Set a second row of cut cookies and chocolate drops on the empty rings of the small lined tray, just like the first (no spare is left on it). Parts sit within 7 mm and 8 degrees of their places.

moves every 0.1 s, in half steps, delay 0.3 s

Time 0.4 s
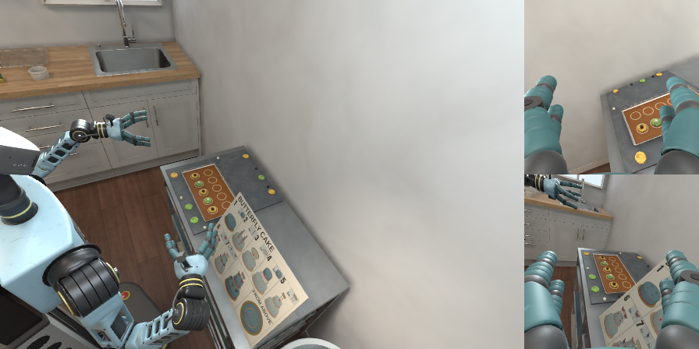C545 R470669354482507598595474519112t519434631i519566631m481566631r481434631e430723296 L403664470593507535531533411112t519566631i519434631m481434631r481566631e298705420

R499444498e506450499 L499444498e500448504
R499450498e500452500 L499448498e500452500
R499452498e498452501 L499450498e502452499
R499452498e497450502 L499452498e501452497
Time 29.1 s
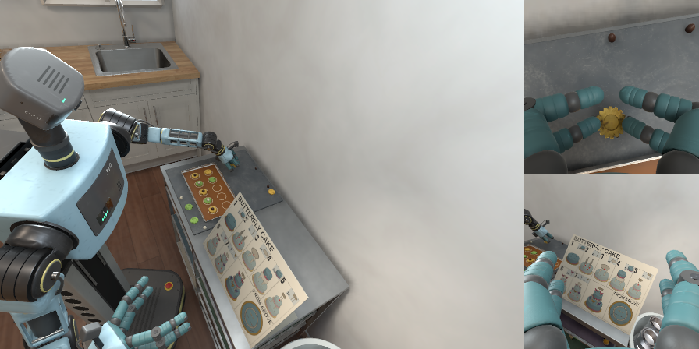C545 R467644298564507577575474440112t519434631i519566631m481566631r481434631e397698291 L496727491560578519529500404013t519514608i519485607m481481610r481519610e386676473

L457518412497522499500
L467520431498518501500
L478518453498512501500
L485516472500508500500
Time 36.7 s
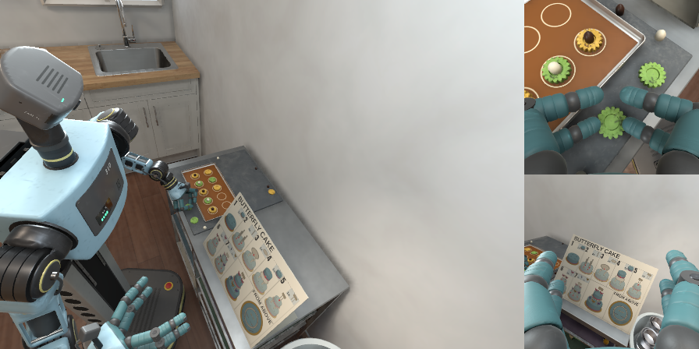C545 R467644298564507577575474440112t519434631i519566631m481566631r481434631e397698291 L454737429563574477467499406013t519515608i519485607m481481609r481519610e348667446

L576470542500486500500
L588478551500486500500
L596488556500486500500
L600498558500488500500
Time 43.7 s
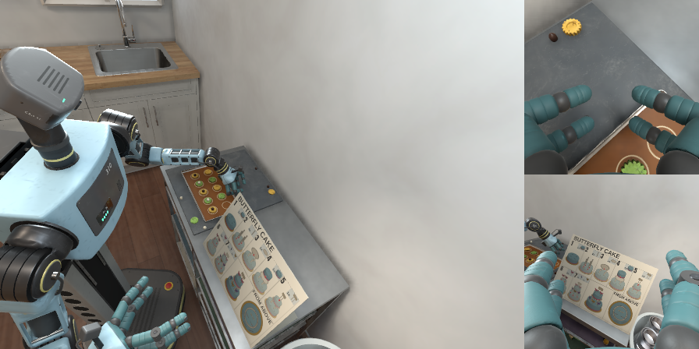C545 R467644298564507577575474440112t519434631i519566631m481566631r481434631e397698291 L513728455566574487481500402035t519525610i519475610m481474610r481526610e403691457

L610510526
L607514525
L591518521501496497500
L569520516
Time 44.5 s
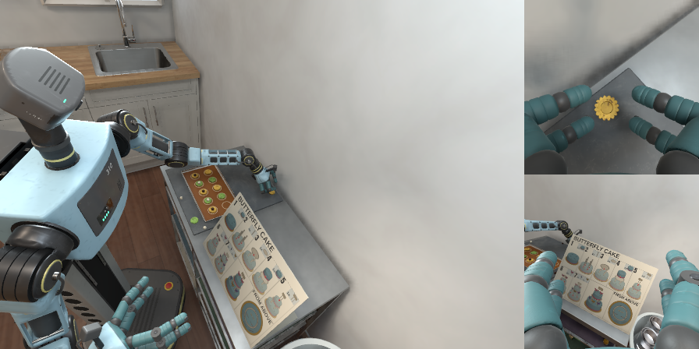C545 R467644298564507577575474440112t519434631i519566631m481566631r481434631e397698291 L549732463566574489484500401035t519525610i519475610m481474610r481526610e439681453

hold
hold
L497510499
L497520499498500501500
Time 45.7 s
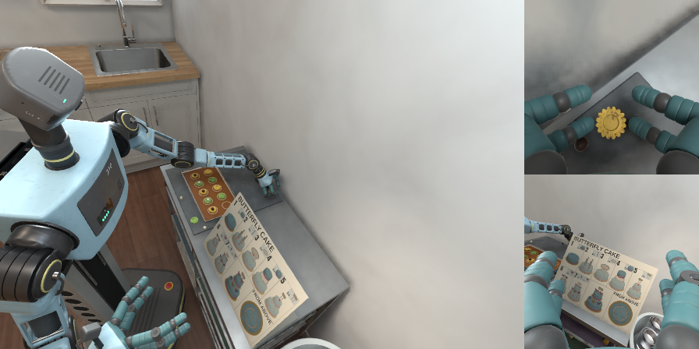C545 R467644298564507577575474440112t519434631i519566631m481566631r481434631e397698291 L551738464566574489484500401035t519525610i519475610m481474610r481526610e443679451

L499500498t500489499i500511499m500511499r500489499
Lt500489499i500511499
Lt500495500i500505500m500506500r500494500
Lt500501500i500500499m500501499r500499499
Lt500500499i500501498m500504497r500496497
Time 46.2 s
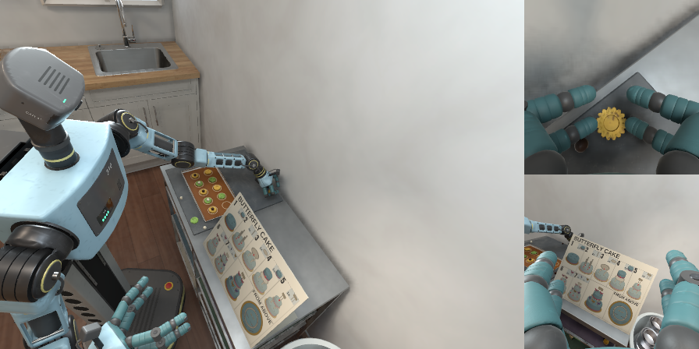C545 R467644298564507577575474440112t519434631i519566631m481566631r481434631e397698291 L552738464566574489484500401018t519516609i519482609m481481610r481519610e443679451

L497500499
L497494499i500502499
L497484499e496504498
L494474499e491506501
L482466490500502500500e474516507
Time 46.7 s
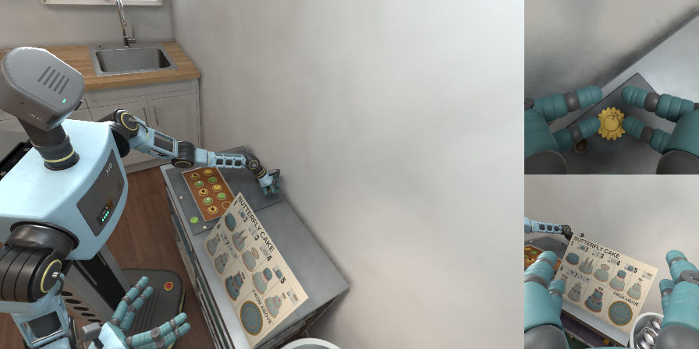C545 R467644298564507577575474440112t519434631i519566631m481566631r481434631e397698291 L551738464566575489484500401015t519515608i519485607m481481610r481519610e443679451

L463464483500506500500e455526514
L442466470500510500500
L422470461500512500500
L408476454500514500500
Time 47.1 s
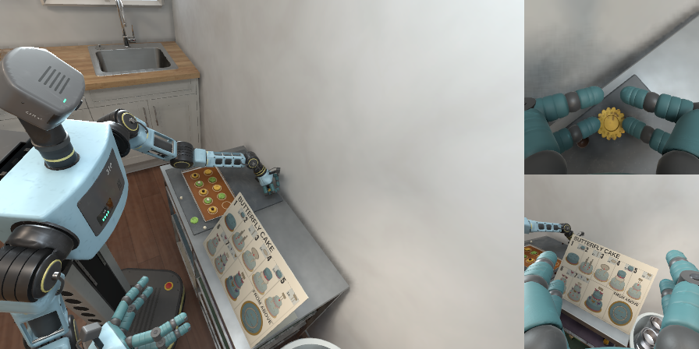C545 R467644298564507577575474440112t519434631i519566631m481566631r481434631e397698291 L550734463566575489484500401013t519515608i519485607m481481610r481519610e438682452

L400482449500514500500e401530519
L396488447498516501500e401524515
L396492447498516501500e403516511
L396498447498518501500e405508510
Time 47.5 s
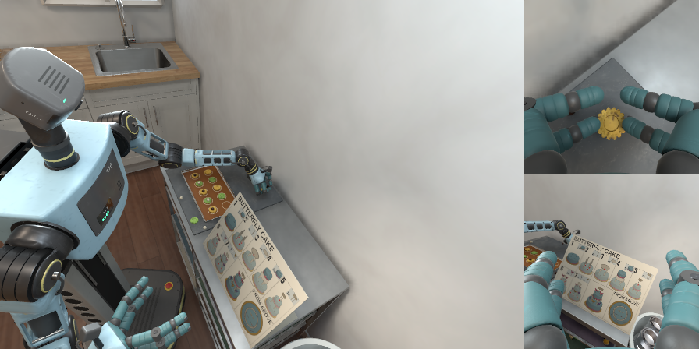C545 R467644298564507577576474440112t519434631i519566631m481566631r481434631e397698291 L536729456565575485477500403013t519515608i519486607m481481610r481519610e422688456

L395504445498518501500
L396510447500518500500
L399514447500518500500
L414518457498516501500e425492500
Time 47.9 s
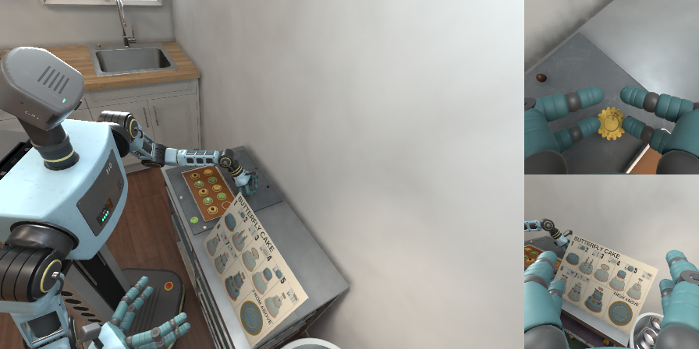C545 R467644298564507577575474440112t519434631i519566631m481566631r481434631e397698291 L518728447563575479468500405013t519515608i519486607m481481610r481519610e405690458

L434518466498514501500
L455518476498510501500
L472516485
L486512492
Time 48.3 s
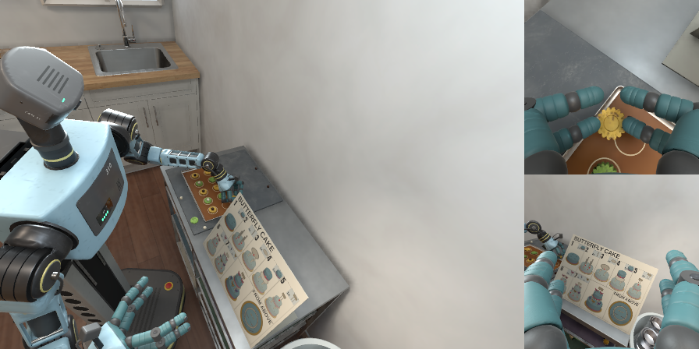C545 R467644298564507577575474440112t519434631i519566631m481566631r481434631e397698291 L501730438561575473459500409013t519515608i519486607m481481610r481519610e391689458

hold
hold
hold
hold
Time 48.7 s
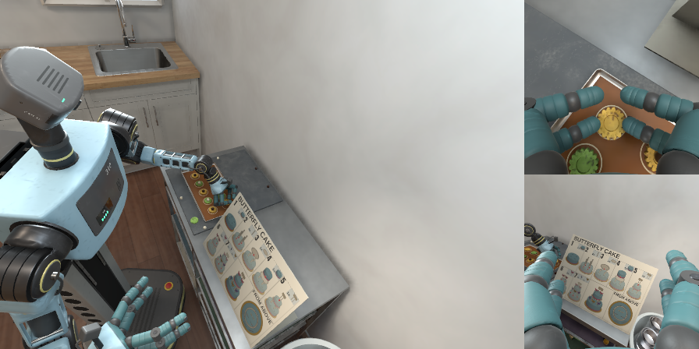C545 R467644298564507577575474440112t519434631i519566631m481566631r481434631e397698291 L497733435560575470456500410013t519515608i519486607m481481610r481519610e388688458

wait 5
L497512499499508498500
L499524498501512497500
L500526500501512497500
L500518500
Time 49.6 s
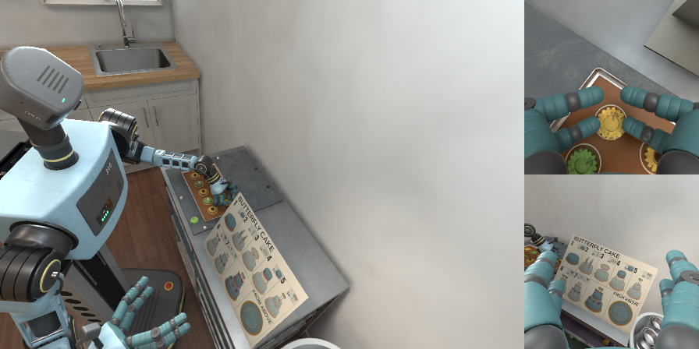C545 R467644298564507577575474440112t519434631i519566631m481566631r481434631e397698291 L496733435559575469455500411013t519515608i519486607m481481610r481519610e388688458

hold
hold
hold
hold
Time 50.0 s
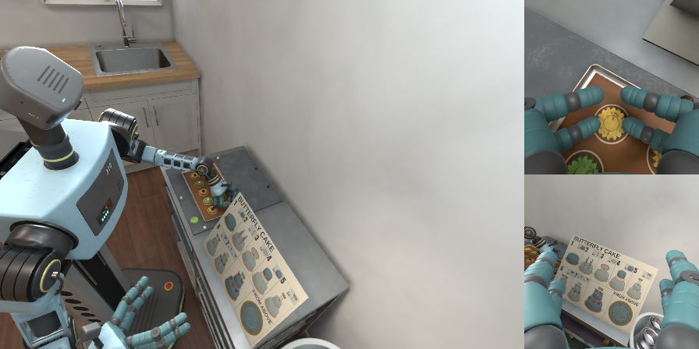C545 R467644298564507577575474440112t519434631i519566631m481566631r481434631e397698291 L497737435558574467450500413013t519515608i519486607m481481610r481519610e389688459

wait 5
L498498501t500503501i500496501m500501499r500499499
L498494501t500508502i500492502m500496500r500504500
L498490501t500510502i500489502m500494500r500507500
L499480498i500492502
L501470502500498500500m500496500
L508466516500490500500
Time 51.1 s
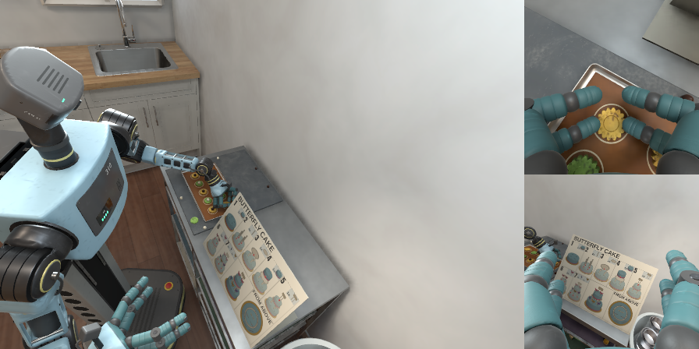C545 R467644298564507577575474440112t519434631i519566631m481566631r481434631e397698291 L497737435558574467450500413023t519520609i519481608m481479610r481520609e389688460

L518468536500482500500e507504496
L530474559500472500500e514510492
L539478577501464502500e524512492
L544484593501458502500e532510494
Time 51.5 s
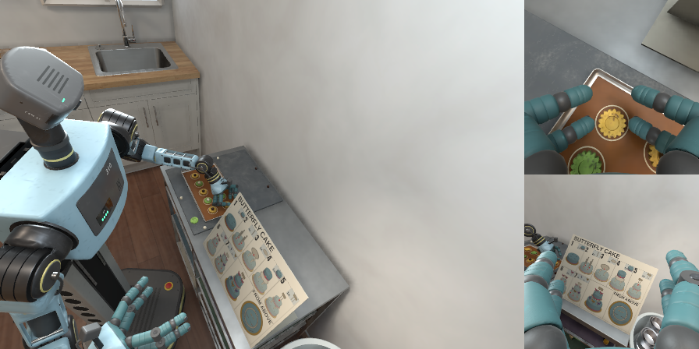C545 R467644298564507577575474440112t519434631i519566631m481566631r481434631e397698291 L497732437559574469453500412034t519525610i519475610m481475610r481525610e389687460

L549486601501456502500e541510493
L550490608501454502500e550508493
L554494613501454502500e558506495
L555496614501454502500e564504498
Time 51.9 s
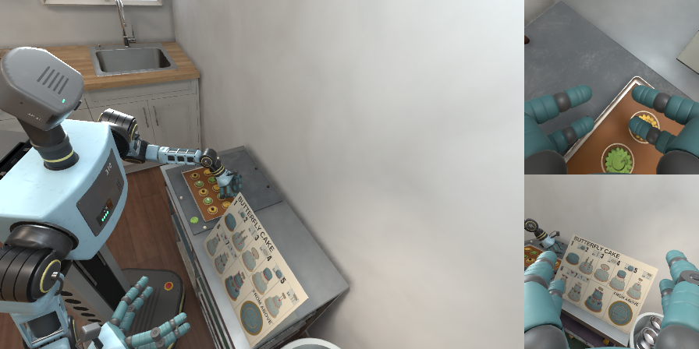C545 R467644298564507577575474440112t519434631i519566631m481566631r481434631e397698291 L505728451564575482473500404034t519525610i519475610m481474610r481525610e394689459

L554500617501454502500e570500499
L554504617501454502500e575494500
L555508619502456503500e583488500
L554514617502458503500e588478504
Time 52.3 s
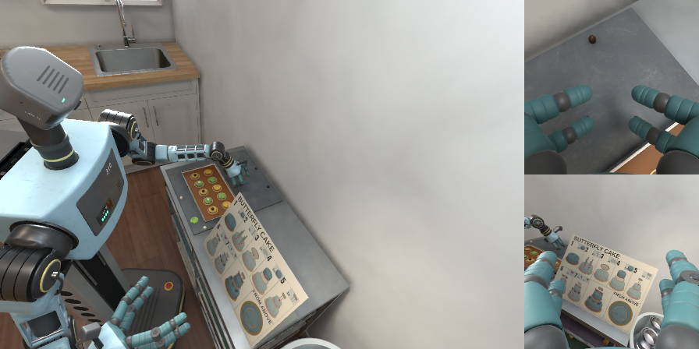C545 R467644298564507577575474440112t519434631i519566631m481566631r481434631e397698291 L515728472565576500500499400034t519525610i519475610m481474610r481525610e405690459

L551520612501460502500e584464518
L543524596501466502500e572454528
L530524575503472501500e557456528
L518520552503482501500e542466519
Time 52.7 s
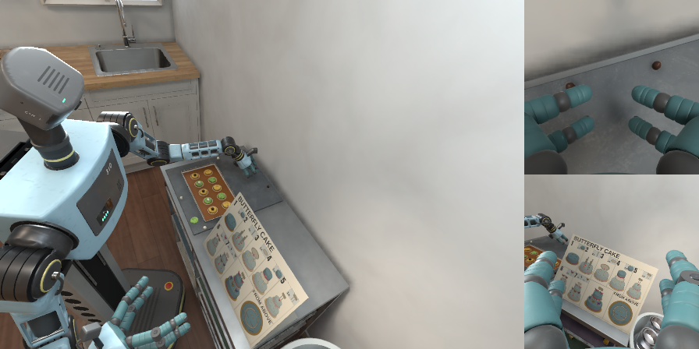C545 R467644298564507577575474440112t519434631i519566631m481566631r481434631e397698291 L525730493562577516526499404034t519525610i519475610m481474610r481525610e420686460

L510516531503488501500e530478510
L505510516
hold
hold
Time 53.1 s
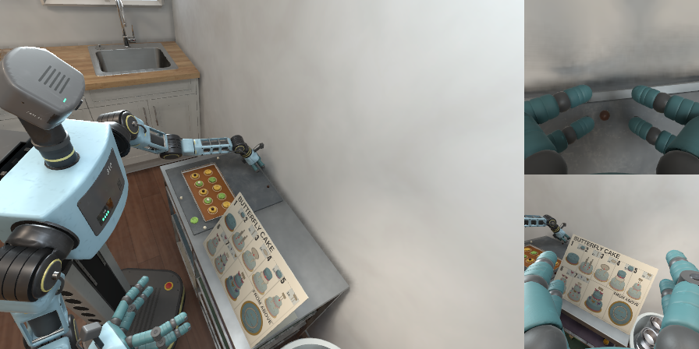C545 R467644298564507577575474440112t519434631i519566631m481566631r481434631e397698291 L531734506558578526541500409034t519525610i519475610m481474610r481525610e429679464

L497498499
hold
Lt500495499i500504499m500504499r500496499
L499502498500498500500t500491499i500509499
L499508498t500496499i500503499m500504499r500495499e506494501
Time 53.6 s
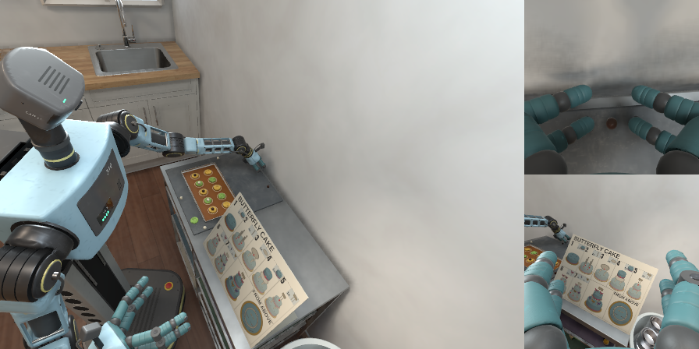C545 R467644298564507577575474440112t519434631i519566631m481566631r481434631e397698291 L531735507557578527543500410034t519525610i519475610m481474610r481525610e430679464

L499514498t500496500i500505500m500505500r500495500e507492503
L497518499t500498500i500503500m500505500r500495500e505492504
L497516499t500499500i500501500m500501500r500499500
L497514499t500498498i500504498m500503498r500497498
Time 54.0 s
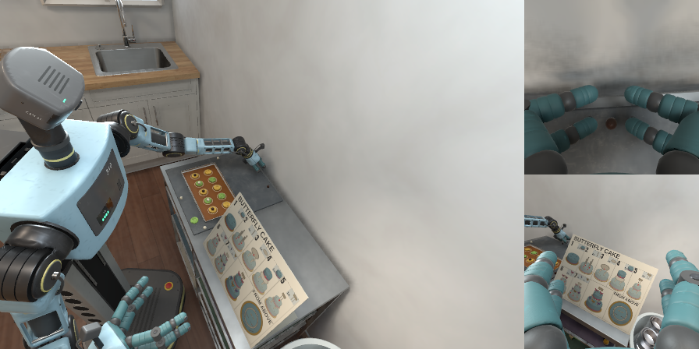C545 R467644298564507577575474440112t519434631i519566631m481566631r481434631e397698291 L531737507557578528543500410023t519519609i519480609m481479609r481521609e430678464

Lt500499500i500501500m500501500r500500501
Lt500498499i500503499m500503499r500497499
Li500502499m500503499r500497499
Lt500500501i500500501m500501501r500499501
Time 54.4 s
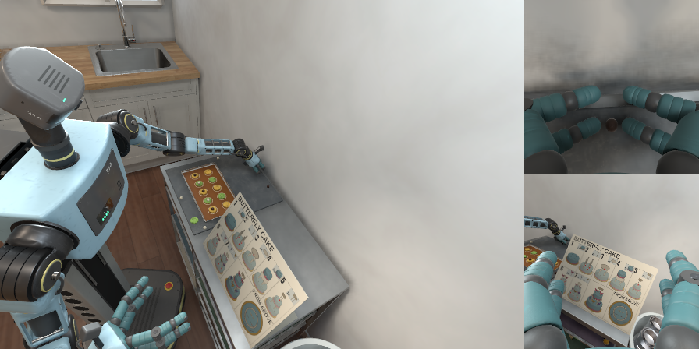C545 R467644298564507577575474440112t519434631i519566631m481566631r481434631e397698291 L531740507557578528543500410017t519517608i519484608m481482608r481518608e431678464

Lt500501501i500499501
Lt500496501i500504501m500504501r500496501
L497500499t500495500r500496501
Lt500495500i500505500m500504501r500496501
Lt500500499i500501500m500501500r500499500
L497502499t500500499i500501499m500502499r500498499
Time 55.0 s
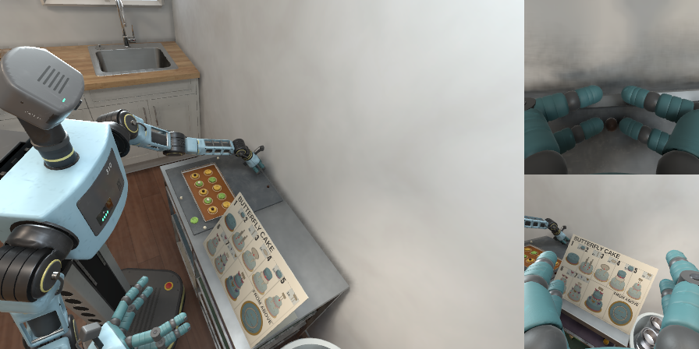C545 R467644298564507577575474440112t519434631i519566631m481566631r481434631e397698291 L531739507557578528543500410012t519514609i519486609m481485609r481514609e431678464

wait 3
Li500500499m500501499
L497498499
L497494499
L497484499r500499499
L494474499499500498500
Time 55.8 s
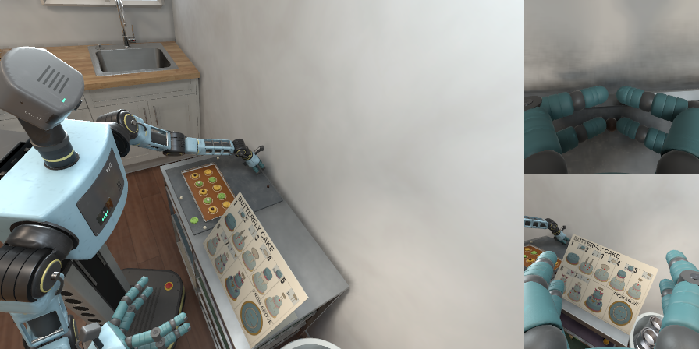C545 R467644298564507577575474440112t519434631i519566631m481566631r481434631e397698291 L531739507557578528543500410007t519512608i519489608m481487609r481513609e431678464

L481466496499502498500
L462460488500504500500
L436460484500506500500
L414464476500506500500e395506532
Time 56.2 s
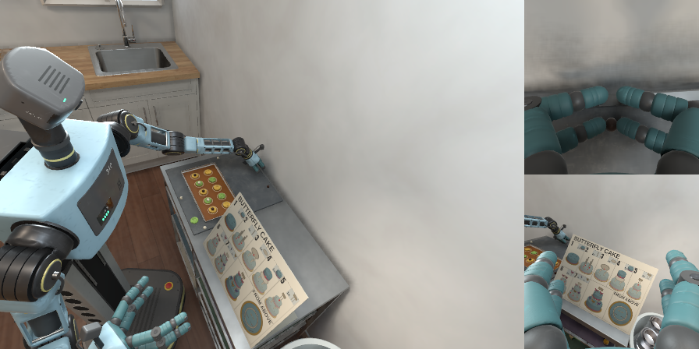C545 R467644298564507577575474440112t519434631i519566631m481566631r481434631e397698291 L530736507557578527543500410007t519512608i519489607m481487609r481513609e428678466

L397472470500506500500e381500529
L388478468500506500500e377494522
L386484468500506500500e377488515
L383490467498506501500e379486502
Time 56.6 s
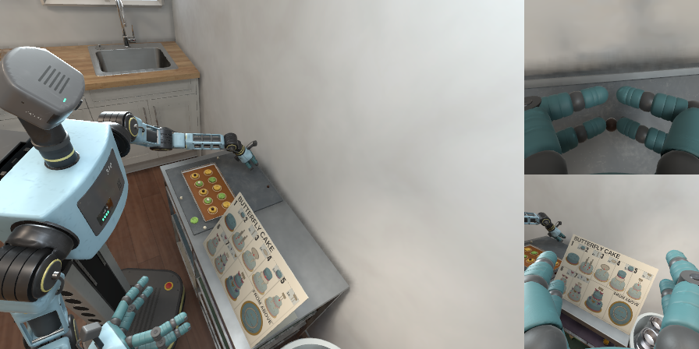C545 R467644298564507577576474440112t519434631i519566631m481566631r481434631e397698291 L517730504558577526541500409007t519512608i519489607m481487609r481513609e411679472

L383496467
L382500470
L382506470500502500500
L385512470
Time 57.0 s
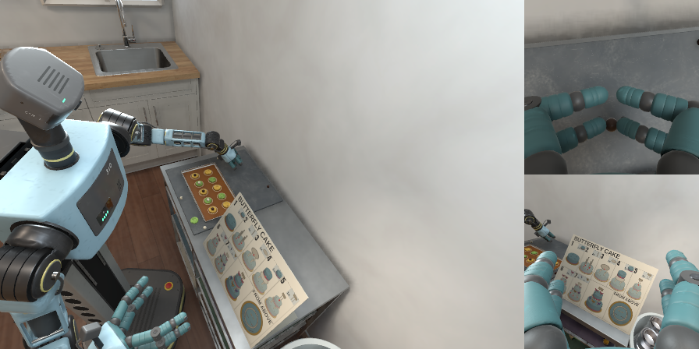C545 R467644298564507577575474440112t519434631i519566631m481566631r481434631e397698291 L496728498559577523537500407007t519512608i519489607m481487609r481513609e389677473

L401516477500500500500
L423516482
L448518488
L469516491
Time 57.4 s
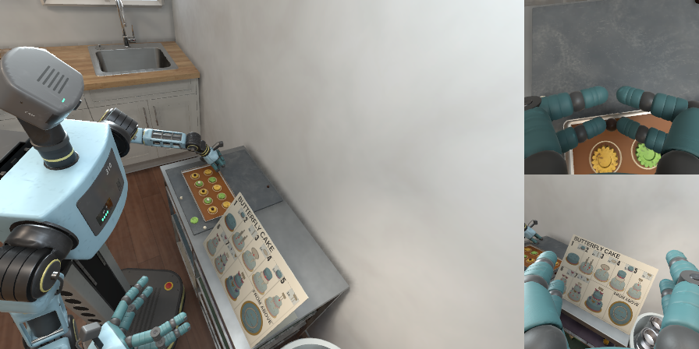C545 R467644298564507577575474440112t519434631i519566631m481566631r481434631e397698291 L476729493559577523536500407007t519512608i519489607m481487609r481513609e370673467

L483510496
hold
hold
hold
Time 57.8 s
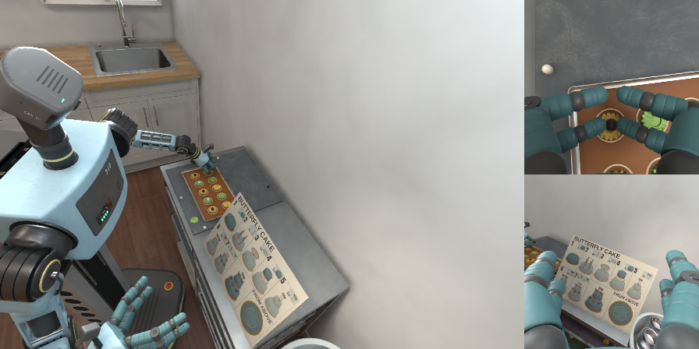C545 R467644298564507577575474440112t519434631i519566631m481566631r481434631e397698291 L469732491559577523537500407007t519512608i519489607m481487609r481513609e364672463

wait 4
L499514498500498500500
L497526499
L496528498
L497518499501500502500
hold
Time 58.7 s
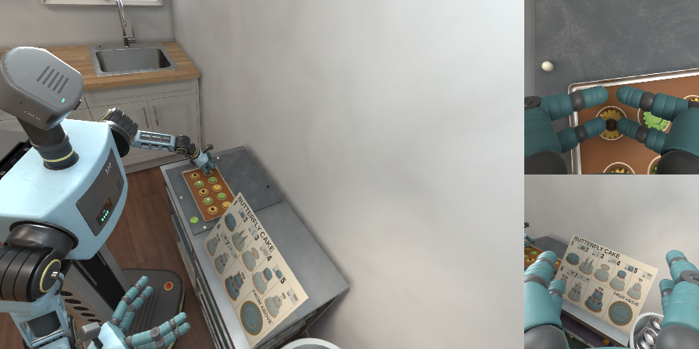C545 R467644298564507577575474440112t519434631i519566631m481566631r481434631e397698291 L469734491559578523537500407007t519512608i519489607m481487609r481513609e364673462

hold
hold
hold
hold
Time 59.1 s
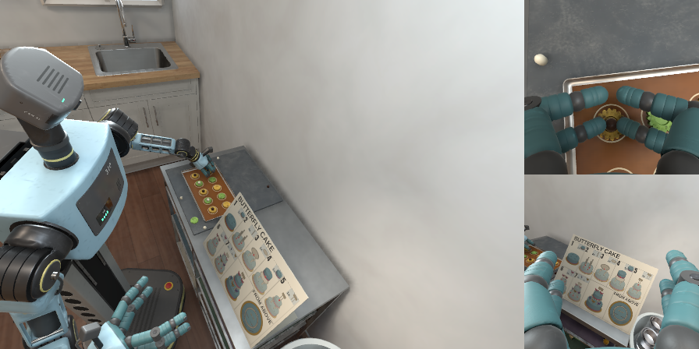C545 R467644298564507577575474440112t519434631i519566631m481566631r481434631e397698291 L469737491558578524538500407007t519512608i519489607m481487609r481513609e365674462

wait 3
Lt500501500i500499500m500501499r500499499
Lt500503501i500497501m500499500r500502500
Lt500504501i500495502m500497501r500503501
Lt500504501r500503501
Lm500497500
Li500498500
L500498500m500499500r500501500
L500492500
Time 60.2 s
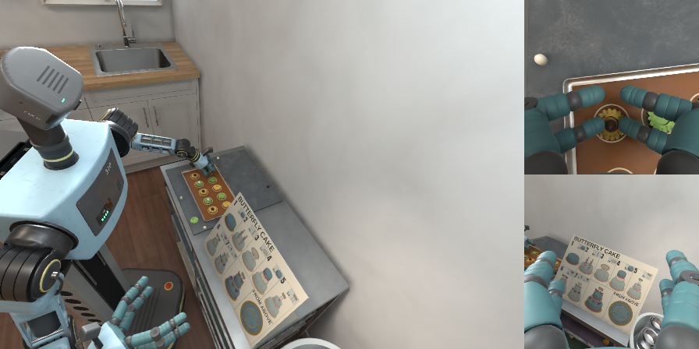C545 R467644298564507577575474440112t519434631i519566631m481566631r481434631e397698291 L469737491558578524538500407015t519516609i519485609m481485609r481516609e365674462

L499482498
L498472501
L504468514500498500500
L509466534499494503500
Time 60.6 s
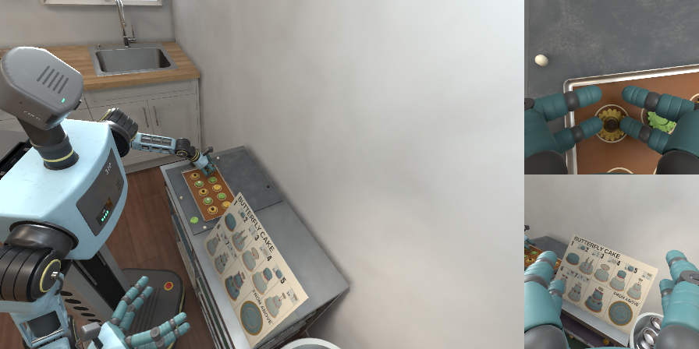C545 R467644298564507577575474440112t519434631i519566631m481566631r481434631e397698291 L469735491558578524538500407017t519517609i519483609m481483609r481517609e364673462

L519474561497490507500
L526482583495488508500
L534496599495486508500
L535508605496486509500
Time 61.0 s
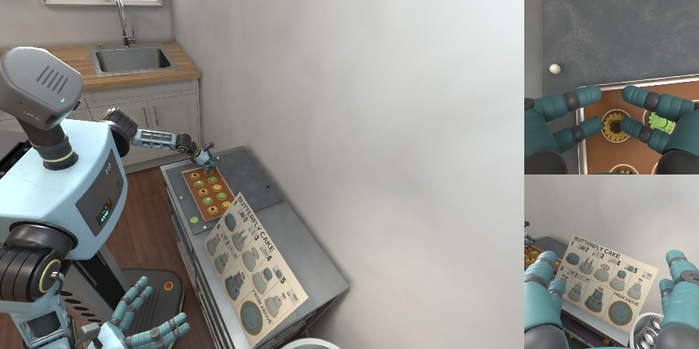C545 R467644298564507577575474440112t519434631i519566631m481566631r481434631e397698291 L470730496556579525540500408017t519517609i519483609m481483609r481517609e366672466

L529520592498488508500
L521526572499490506500
L511526545499494503500
L506522525499496503500
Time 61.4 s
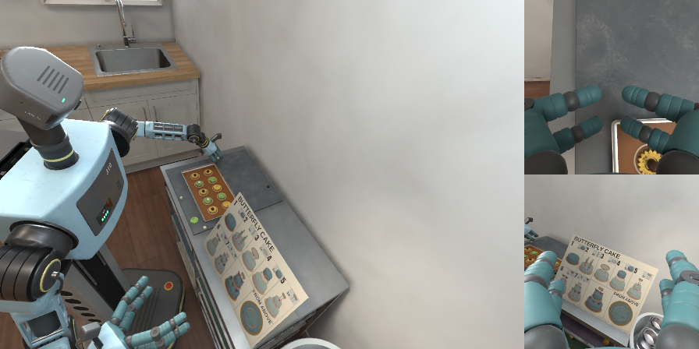C545 R467644298564507577575474440112t519434631i519566631m481566631r481434631e397698291 L476731514550583526547500412017t519517609i519483609m481483609r481517609e378670475

L502514511
hold
hold
hold
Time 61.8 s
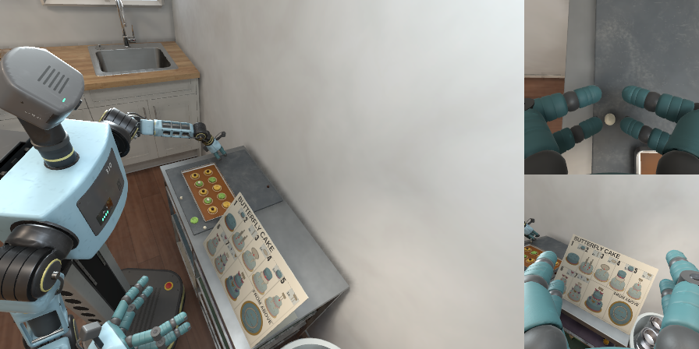C545 R467644298564507577575474440112t519434631i519566631m481566631r481434631e397698291 L478736521547584527550500413017t519517609i519483609m481483609r481517609e384670477

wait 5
L499512498
L499522498
L499524498
L500518500
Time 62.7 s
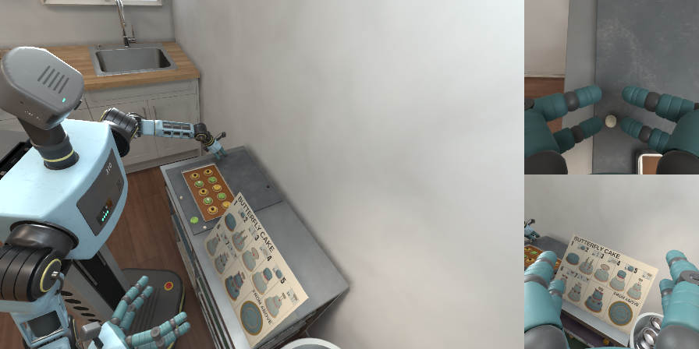C545 R467644298564507577575474440112t519434631i519566631m481566631r481434631e397698291 L478736521547584527550500413017t519517609i519483609m481483609r481517609e384670477

hold
hold
hold
hold
